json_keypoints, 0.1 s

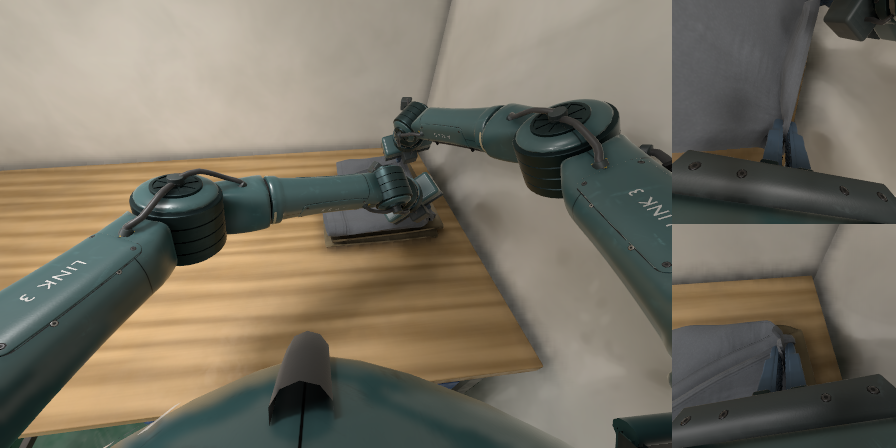R 756 -246 899, 60 -17 -78, 3 -97 24, 6. L 554 -245 897, 47 -58 -67, 3 -74 67, 6. Base. Head -5 46. Camera 109 -7 1321, 69 -6 -72, -9 -100 0
{"right": {"points": [683.6, -225.0, 993.1, 755.1, -233.3, 896.2, 756.0, -258.6, 902.5]}, "left": {"points": [497.1, -176.2, 977.4, 554.5, -254.8, 906.0, 553.6, -235.7, 888.9]}, "base": [0.0, 0.0, 0.000], "head": [-0.087, 0.804]}

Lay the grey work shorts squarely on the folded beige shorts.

{"right": {"points": [684.1, -226.1, 992.4, 755.7, -236.0, 895.8, 756.5, -260.3, 902.1]}, "left": {"points": [496.4, -177.6, 975.6, 554.4, -256.7, 905.4, 553.7, -238.9, 888.9]}, "base": [0.0, -0.1, 0.000], "head": [-0.088, 0.805]}
